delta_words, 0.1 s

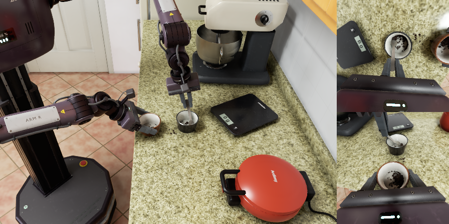R -53 726 729, 75 62 23, 29 0 -96, 83. L 84 684 788, 23 97 2, -97 23 -4, 11. Camera 762, 1 68 74, 100 -2 0

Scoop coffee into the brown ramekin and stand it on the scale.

R right 0 tipaway 0 close 13 L right 1 up 1 cw 1 tipleft 1 close 11
